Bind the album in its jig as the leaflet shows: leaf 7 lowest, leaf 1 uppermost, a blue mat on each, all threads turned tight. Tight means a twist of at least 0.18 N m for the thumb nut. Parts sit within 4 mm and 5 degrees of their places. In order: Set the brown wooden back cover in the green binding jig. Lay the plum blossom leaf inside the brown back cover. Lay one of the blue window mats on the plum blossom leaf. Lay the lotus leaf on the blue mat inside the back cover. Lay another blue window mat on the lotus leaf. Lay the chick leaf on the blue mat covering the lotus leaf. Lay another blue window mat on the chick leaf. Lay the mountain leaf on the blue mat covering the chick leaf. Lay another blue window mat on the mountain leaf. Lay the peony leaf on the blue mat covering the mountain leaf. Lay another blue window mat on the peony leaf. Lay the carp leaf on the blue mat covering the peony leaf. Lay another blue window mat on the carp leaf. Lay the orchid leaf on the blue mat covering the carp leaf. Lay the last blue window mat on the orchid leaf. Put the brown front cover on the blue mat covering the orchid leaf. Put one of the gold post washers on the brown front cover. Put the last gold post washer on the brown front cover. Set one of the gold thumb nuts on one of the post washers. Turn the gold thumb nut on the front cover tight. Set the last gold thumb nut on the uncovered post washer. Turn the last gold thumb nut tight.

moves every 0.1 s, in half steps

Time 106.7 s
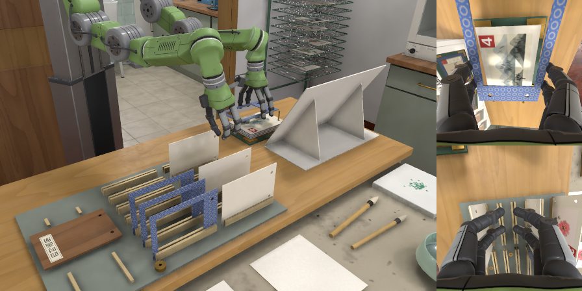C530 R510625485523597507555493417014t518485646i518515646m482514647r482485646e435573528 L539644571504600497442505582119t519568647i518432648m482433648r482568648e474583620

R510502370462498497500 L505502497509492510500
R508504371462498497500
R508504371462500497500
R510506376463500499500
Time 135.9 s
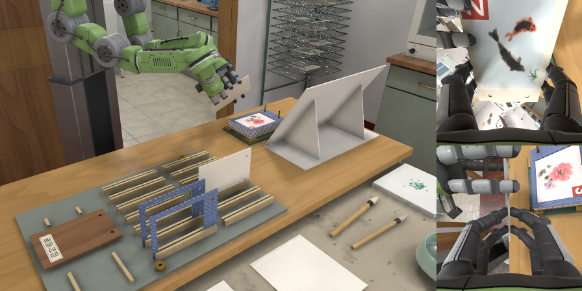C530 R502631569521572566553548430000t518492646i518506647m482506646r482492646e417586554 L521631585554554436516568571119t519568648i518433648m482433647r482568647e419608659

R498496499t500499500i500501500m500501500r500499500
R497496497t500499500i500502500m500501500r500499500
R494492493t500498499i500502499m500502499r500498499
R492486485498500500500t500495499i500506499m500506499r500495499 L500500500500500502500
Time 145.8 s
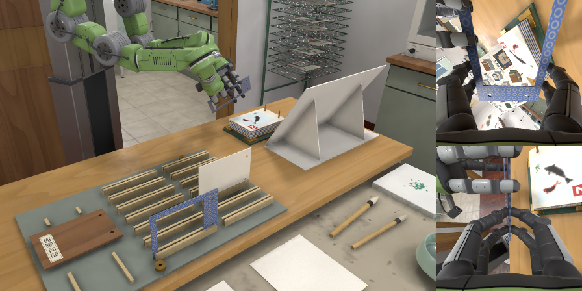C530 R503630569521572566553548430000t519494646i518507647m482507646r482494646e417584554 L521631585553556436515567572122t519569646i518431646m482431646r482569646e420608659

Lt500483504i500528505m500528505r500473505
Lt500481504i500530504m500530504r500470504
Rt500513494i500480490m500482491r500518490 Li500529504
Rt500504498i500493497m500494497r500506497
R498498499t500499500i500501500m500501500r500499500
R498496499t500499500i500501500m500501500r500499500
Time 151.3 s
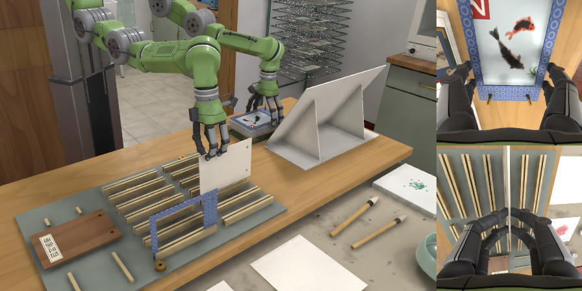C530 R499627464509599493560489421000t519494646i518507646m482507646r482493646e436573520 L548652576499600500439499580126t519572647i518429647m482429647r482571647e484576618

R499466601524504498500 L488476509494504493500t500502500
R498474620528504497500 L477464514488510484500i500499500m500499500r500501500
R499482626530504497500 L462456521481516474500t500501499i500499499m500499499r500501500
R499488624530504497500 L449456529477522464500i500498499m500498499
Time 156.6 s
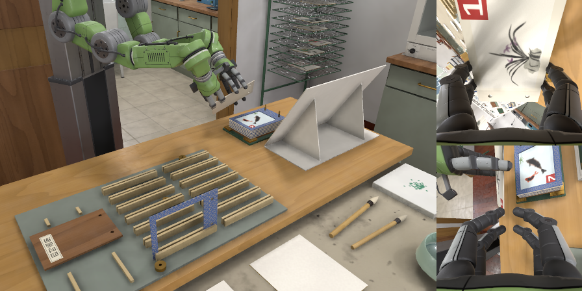C530 R499626550522578558553541426013t519485646i518514646m482515647r482486647e417581549 L525634582549568445500563578119t519567647i518432647m482433647r482567648e428607654

R476500374473498500500 L534516471531474542500
R476498374473500500500e510496465 L536518471531472544500
R474498375473500498500 L534518471531472544500
R474496375471498499500 L533516474531472544500
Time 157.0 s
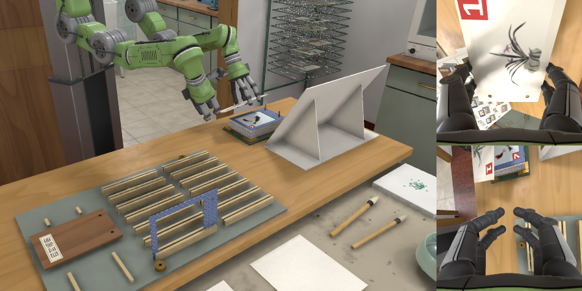C530 R495627523522587543554526420014t519485646i518515647m482515647r482485647e419580542 L532639577533590471468540586119t519567647i518432647m482433647r482567648e450600639

R475498376471498501500 L533516474531472542500
R477498376471500501500 L533518476528474541500
R477498376473500498500 L529516477525476537500
R477498376471498499500 L521510485519482528500
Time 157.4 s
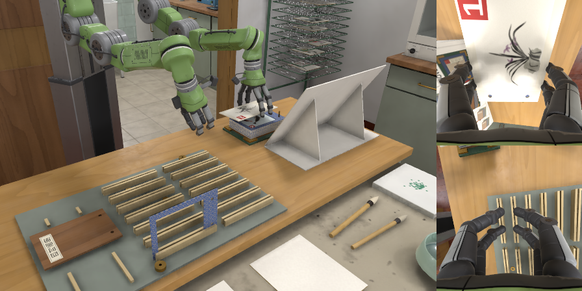C530 R490627496522594527554511417014t519485646i518515647m482515647r482485647e421578533 L539644572508600494444509583119t519567647i518432647m482433647r482567648e472584622

R475496376471498499500 L512504491512490518500
R475496376471500499500 L504500499506496507500
R475496378471500499500 L499498502
R475496376471500499500
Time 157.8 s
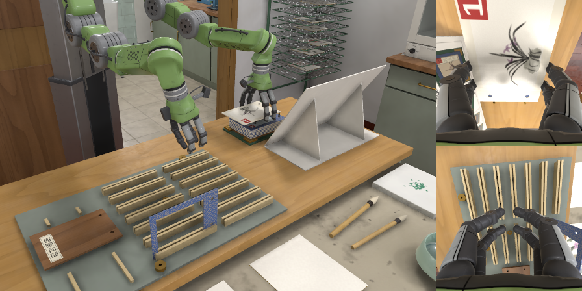C530 R485627469523597509555494417014t519485646i518515647m482515647r482485647e422577523 L540645570500600501440499580119t519567647i518432647m482433647r482567648e478577617

R475496376471500499500
R477498376471500499500
R479500378471500499500
R479498376471500499500
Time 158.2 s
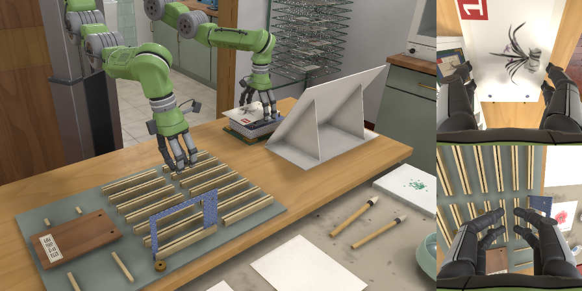C530 R481627442524597491555479419014t519485646i518515647m482515647r482485647e423575513 L540645570500600501440500580119t519567647i518432647m482433647r482567648e478577617

R477496376471500499500
R479496384471498499500
R481496394473498498500
R485496421479500499500
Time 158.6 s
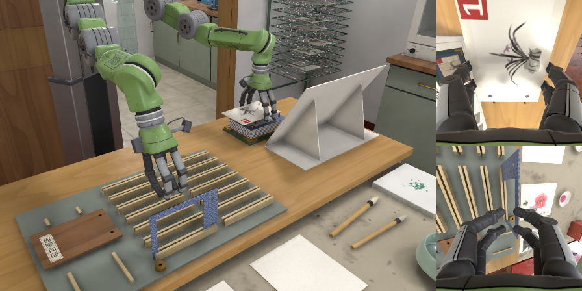C530 R476627417524593474556465425014t519485646i518515647m482515647r482485647e423568501 L540645570500600501440500580119t519567647i518432647m482433647r482567648e478577617

R490496451485500499500
R495498479
R499498494494500499500
R499498504
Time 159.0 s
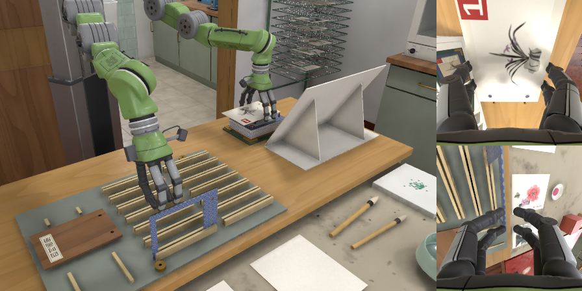C530 R475627409525592468556460427014t519485646i518515647m482515647r482485647e423565498 L540645570500600501440500580119t519567647i518432647m482433647r482567648e478577617

R499496506
R499496504500500500500
R499496504
hold
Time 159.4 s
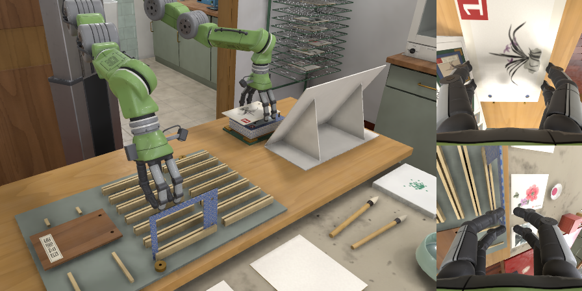C530 R475626409525591468556459428014t519485646i518515647m482515647r482485647e423566499 L540645570500600501440500580119t519567647i518432647m482433647r482567648e478577617

hold
L497496505
L497496507
Le505510497
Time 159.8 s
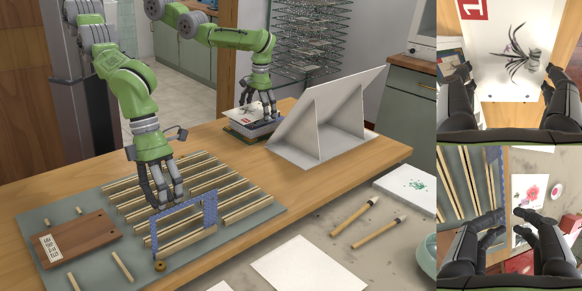C530 R475627410525591468556459428014t519485646i518515647m482515647r482485647e423566499 L540644571500600501440500580119t519567647i518432647m482433647r482567648e478577617

hold
hold
hold
R499506504 L506498509
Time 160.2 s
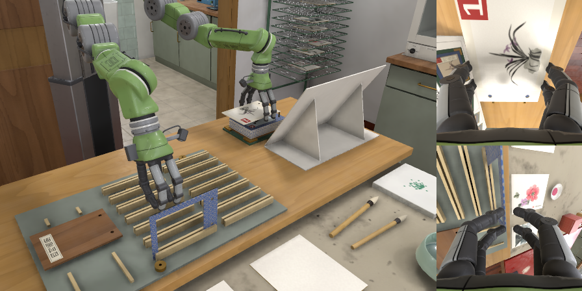C530 R475627410525591468556459428014t519485646i518515647m482515647r482485647e423566499 L540645571500600501440500580119t519567647i518432647m482433647r482567648e478578617

R499516504 L517498519499498502500
R497526505 L529500526
R499526504t500503500i500497500m500496500r500503500 L536502530499500502500
R499520504t500505500i500495500m500494500r500505500 L526508525499500502500
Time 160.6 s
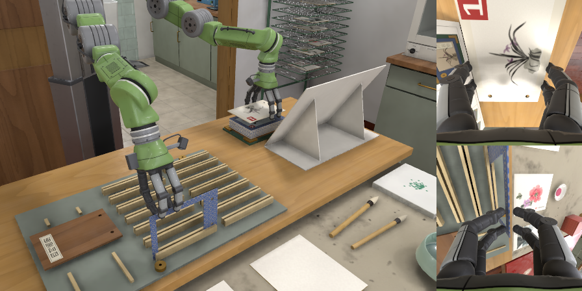C530 R475633410525591468556460428011t519487647i518514647m482513647r482487647e424567498 L547645576498600500440499580119t519567647i518432647m482433647r482567648e482576618

R499510504r500505500 L512514516
Rt500505500i500495500m500494500r500505500 L501522506
Rt500505500i500495500m500494500r500505500 L497528503
Rt500505500i500495500m500499499r500501500 L497524503
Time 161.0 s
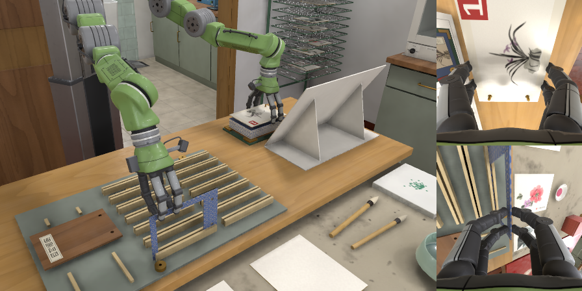C530 R475634410525591468556459428002t519492647i518509647m482509648r482491647e424567498 L547650576498600500439499579119t519567647i518432647m482433647r482567648e484575618

Rt500503498i500494497m500493496r500506497 L499516502t500487503i500520504m500522504r500478504
R499492504t500509494i500485492m500483491r500515492 Lt500496501i500507502m500507502r500493502
R499484506t500515491i500477487m500475486r500523487 Lt500501500i500499500m500499500r500500501
R503470514502500500500t500516491i500477487m500475486r500523487 L497506505i500499500m500499500r500500501
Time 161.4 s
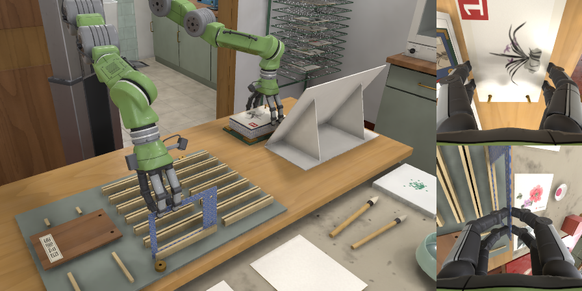C530 R475632410525592468556460427000t519493645i518507646m482507646r482493646e424567499 L547652576498600500439499580123t519570647i518430647m482431647r482570647e485575618

R507460529506502499500 L497502505t500501500i500498500m500499500r500500501
R511454563510502500500t500515493m500476487e503522528 L497492505t500501501i500498501m500498501r500501501
R515460597516500500500e502532543 L493482506497502497500t500502501m500498501e491512504
R518472621523500501500t500515492i500480489m500478488e503532547 L482468510491508488500t500502500e460548524
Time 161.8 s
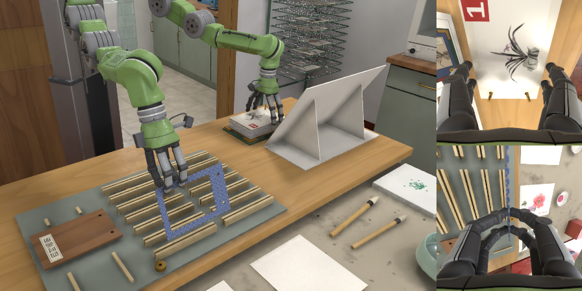C530 R478624424525594476555466424000t519493646i518506645m482506646r482493646e423572505 L547650577500600499440501580126t519572648i518428648m482428647r482572648e483577619

R521482631527500502500 L469460518485514479500t500502499i500500499m500499499r500501499
R518488629527500502500 L457458525480518470500i500499499m500499499
R517490621527500502500 L447460529475522463500i500498499r500502498
R519494623527500502500 L441462530471526457500t500501500r500502499
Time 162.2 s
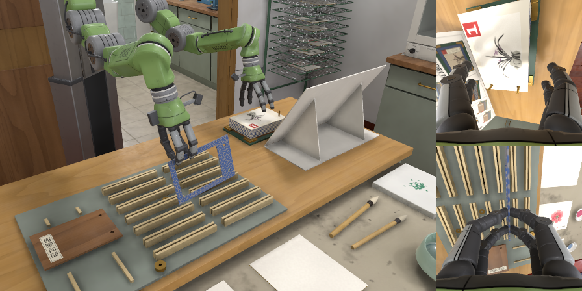C530 R482622450523597493555481419000t519493646i518506645m482506646r482493646e423576515 L539642581521596482455526585126t519573647i518427647m482427647r482573647e464593631

R520496629529500501500 L438462533469528454500m500499500
R522498637529502501500 L437462536468530450500
R523496639529502501500 L437462536467532448500
R523498639531500501500 L438462535465532449500
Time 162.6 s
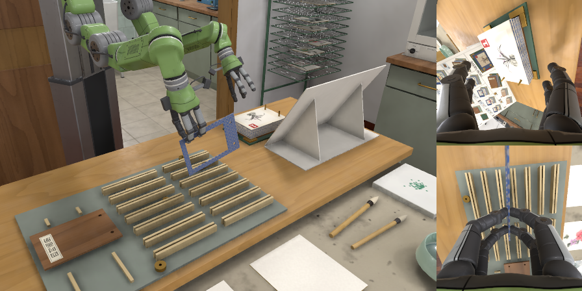C530 R487621478523597511554497416000t519493646i518506645m482506646r482493646e422577526 L526633586545577454489556582126t519574647i518426647m482426647r482574647e437605650

R522500637531500501500 L442464534466530453500
R522504637531500501500 L453470528474522459500
R522506637531500501500 L468478520480514470500
R522508637529500501500e492506543 L484488510488508482500
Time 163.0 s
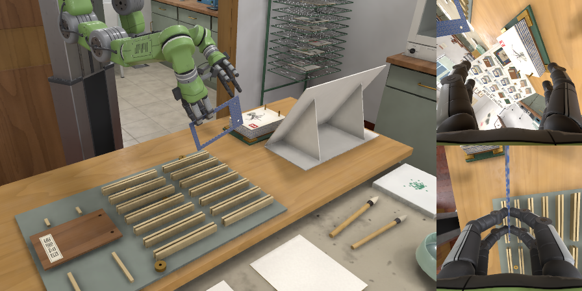C530 R491622507522593530554514417000t519493646i518506645m482506646r482493646e420577536 L518627591554555436516568571126t519574647i518426647m482426647r482574647e415607660

R522512637529500501500e491514541 L495496505
R524514636531500501500
R524514636531500501500
R522516637529502501500
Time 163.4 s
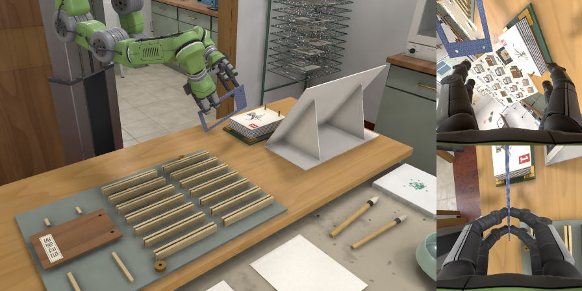C530 R496625535521585548554531422000t519493646i518506645m482506646r482493646e418579545 L518627591554553435517569570126t519574647i518426647m482426647r482574647e413607661

R522516637529502501500
R523520632529500499500
R526522625527500500500 L498498500
R523520604520502499500t500516491m500479489r500523487
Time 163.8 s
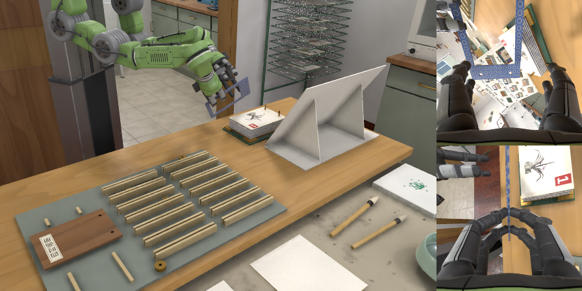C530 R501629562521575562553545428000t519493646i518506645m482506646r482493646e417582552 L518627591554553435517569570126t519574647i518426647m482426647r482574647e413607661

R515514572515502501500
R507508539510502500500
R502502516
R499500504
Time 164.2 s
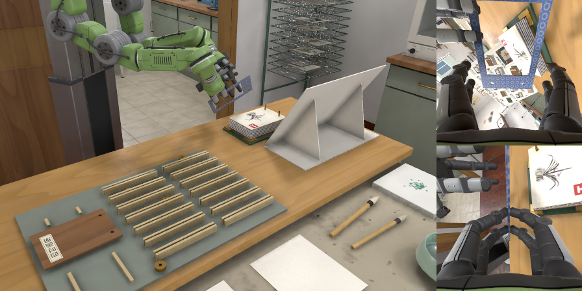C530 R503630569521572566552549430000t519493646i518506645m482506646r482493646e417584554 L518627591554553435517569570126t519574647i518426647m482426647r482574647e413607661

Re500506500
hold
hold
hold
hold
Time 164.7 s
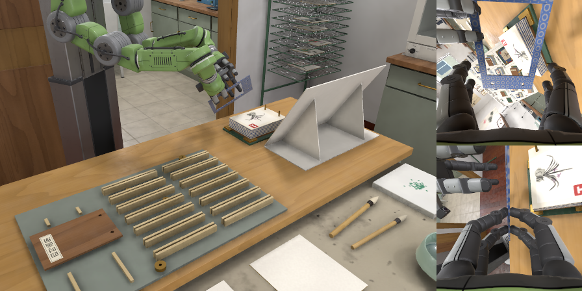C530 R503630569521572566552549430000t519493646i518506645m482506646r482493646e417585554 L518627591554553435517569570126t519574647i518426647m482426647r482574647e414608661

hold
L498502499
hold
L498500499
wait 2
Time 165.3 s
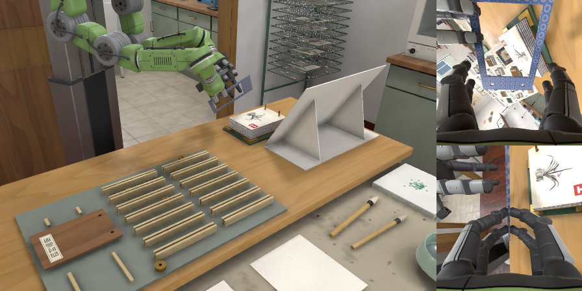C530 R503630569521572566552549430000t519493646i518506645m482506646r482493646e417585554 L518627591554553435517569570126t519574647i518426647m482426647r482574647e414608661

L506506490500502500500
L513514478500504502500
L516516474500504502500
L515514478
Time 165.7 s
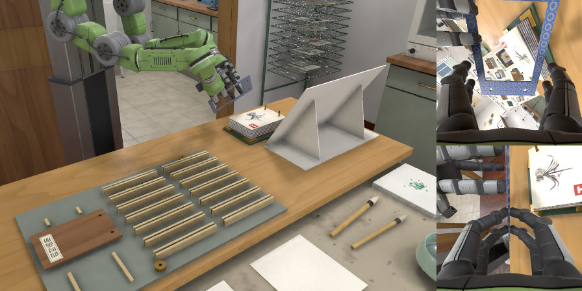C530 R503630569521572566552549430000t519493646i518506645m482506646r482493646e417585554 L520629587552554434518569570126t519574647i518426647m482426647r482574647e418608659

L511510485500502500500
L504504493t500497500i500503500m500503500r500497500
Lt500495500i500505500m500505500r500495500
Lt500495500m500505500
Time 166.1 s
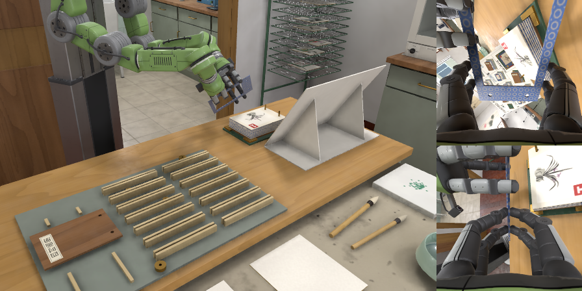C530 R503630569521572566552549430000t519493646i518506645m482506646r482493646e417585554 L522631585552554433519569570125t519571647i518429647m482429647r482571647e420609658

Lt500496500i500504500m500504500r500496500
Lt500499500i500504501m500504501r500496501
Lt500492503i500515504m500515504r500485504
Ri500481490m500480490r500524487 Lt500484504i500526505m500526505r500474505
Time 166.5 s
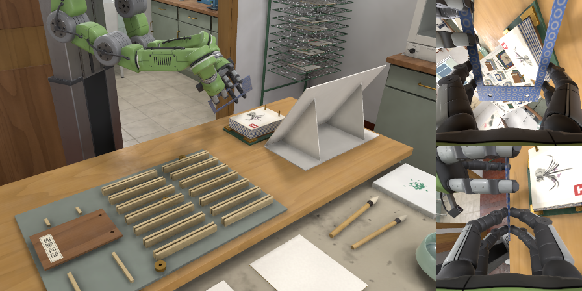C530 R503630569521572566552549430000t519493646i518506645m482506646r482493646e417585554 L522631585552554433519569570120t519569647i518432647m482432647r482568647e420609658

Lt500481504i500530504m500529504r500470504
Rt500513494i500485493m500484493r500518491 Lr500470504
Rt500504498i500495498m500494498r500506497 Li500528504
R498496499t500499500i500501500m500500499r500499500
Rt500499500i500501500m500501500r500499500
R497496497t500499500i500501500m500502500r500499500
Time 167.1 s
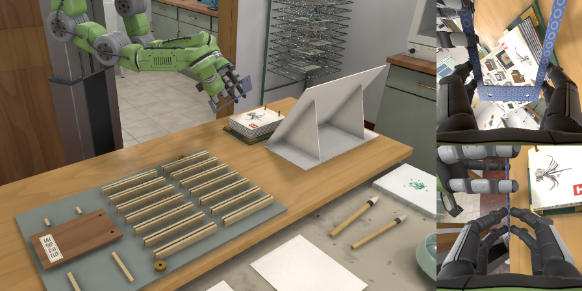C530 R503630569521572566552549430002t519491646i518508646m482508646r482490646e417584554 L522631585552554433519569570119t519568648i518433647m482433647r482568647e420609658

R496492493t500498499i500502499r500498499
R492488485t500496500i500504500m500505500r500496500 L498500499
R482486467496498501500t500496500i500505500m500505500r500496500 L501502496503498505500
R470488443492498502500i500504501m500505500 L506504492509492512500
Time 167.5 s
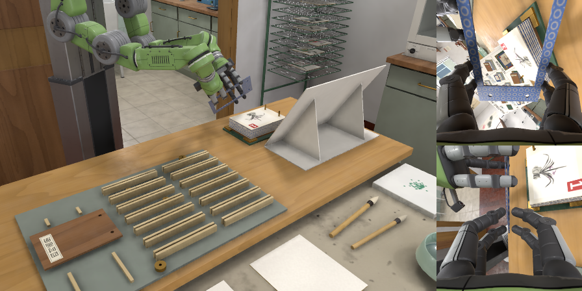C530 R501628564521573565553548430010t519487646i518513646m482512646r482487646e417583553 L522631584551556435516568571119t519568648i518433647m482433647r482568647e421609658

R457494416488498503500t500493500i500508501m500508500r500493500 L517508486516486523500
R445504398486496503500t500488501i500513501m500513501r500488501 L524514478524478531500
R441512389482496504500t500484500i500517500m500517500r500483500 L530516472528474539500
R440514387481496505500t500483500i500518500m500518500r500482500e492500475 L532518472531472542500
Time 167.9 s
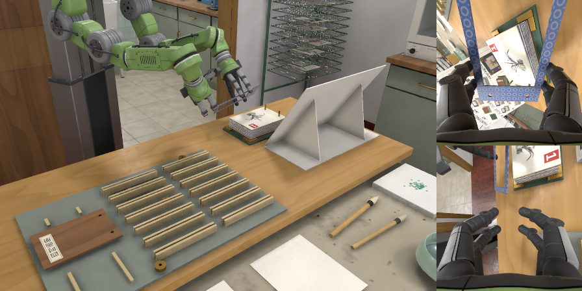C530 R490629542518580557553541426039t519472647i518527646m482527647r482473647e414581549 L528636580544577453489556582119t519568648i518433647m482433647r482568647e434607651

R440514387481496505500t500482500i500518500m500518500r500481500 L533518474531472544500
R438512387481494505500t500482500i500518500m500518500r500481500 L533518474531470544500
R436514388481494507500t500482500i500519500m500519500r500481500 L533518474531470544500
R438512387481496507500t500483500i500519500m500519500r500482500 L532518472531472542500
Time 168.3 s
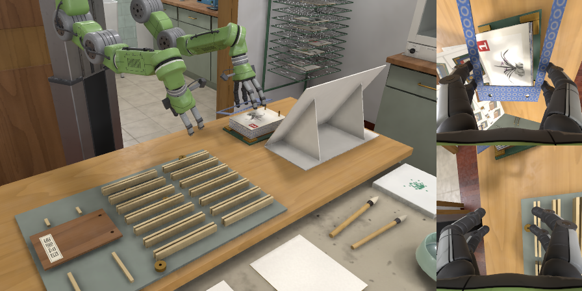C530 R478632518514587548554533423085t519449647i518550647m482550647r482450647e413580542 L535640575524595480457529586119t519568648i518433647m482433647r482568647e456597634

R438514387481496505500t500484500i500518500m500518500r500482500 L533518474530474540500
R438512387481496505500t500486500i500518499m500518499r500482499 L530518479527476537500
R438512387481496505500t500488500i500515499m500515499r500485499 L521512485519482528500
R438512387481496505500 L510506491512488518500
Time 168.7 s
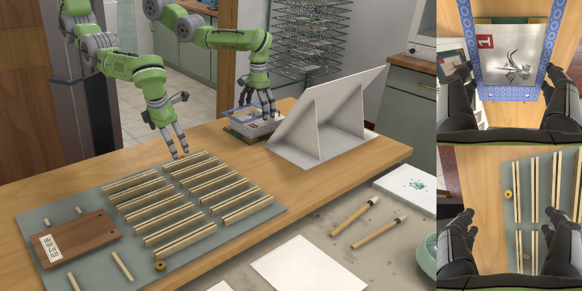C530 R465636494511592537556525421126t519430647i518572646m482572646r482428646e412580534 L540644571501600499441502581119t519568648i518433647m482433647r482568647e475581619

R437512390479496505500t500493500i500504500m500504500r500496500 L504500499506494507500
R437510390479496505500t500496499e501520451 Le509488494
R437508390479496505500t500498500 L497498505
R439510389481496505500
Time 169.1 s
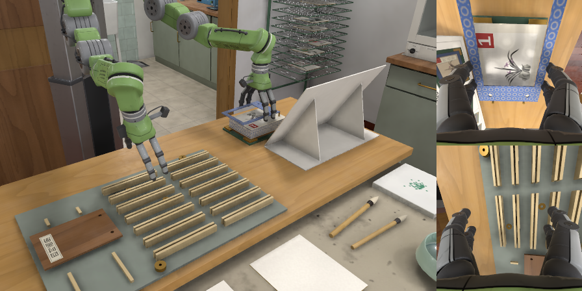C530 R452638470507597524557516420126t519425647i518574646m482574646r482426646e411583524 L540645571500600501439499580119t519568648i518433647m482433647r482568647e478578617

R440510387479496505500
R438512387479496505500
R439510389479496505500
R439508389479496505500
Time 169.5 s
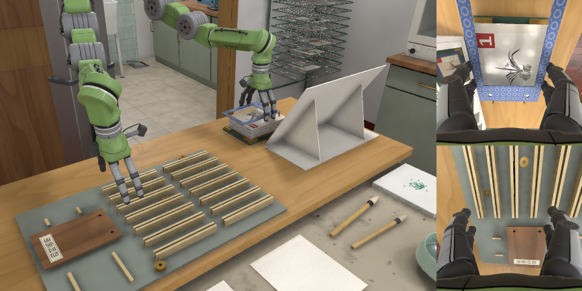C530 R440641446503599512559508420126t519426647i518574646m482574646r482426647e410582512 L540645570500600501440500580119t519568648i518433647m482433647r482568647e478578617

R442508395481496505500
R446508404481496505500
R460504425484496504500
R474502453488498503500
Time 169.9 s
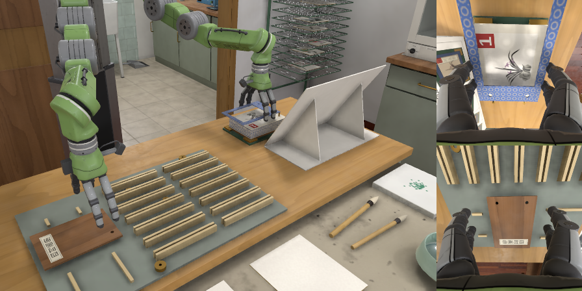C530 R430643427500600503561502421126t519426647i518574646m482574646r482426647e408577501 L540644570500600501440500580119t519568648i518433647m482433647r482568647e478578617

R489500478
hold
hold
R499496504
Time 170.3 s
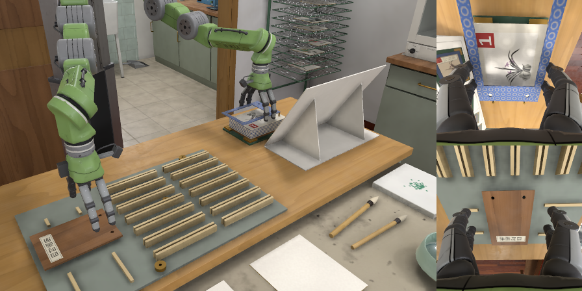C530 R429644425500600501561501421126t519426647i518574646m482574646r482426647e408576499 L540645571500600500440500580119t519568648i518433647m482433647r482568647e478578617

hold
hold
R499496504
L499496504
hold
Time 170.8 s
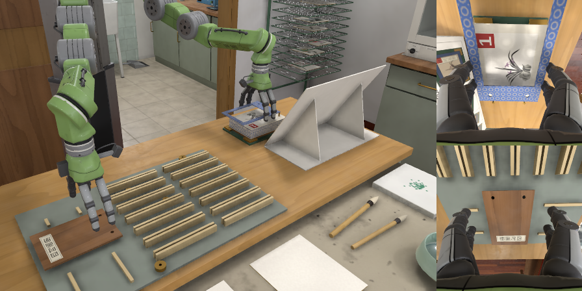C530 R429643425500600500561500421126t519426647i518574646m482574646r482426647e408576500 L540644571500600501440500580119t519568648i518433647m482433647r482568647e478578617

hold
hold
hold
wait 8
R497516505 L506498509t500477503i500536503m500536503r500462503
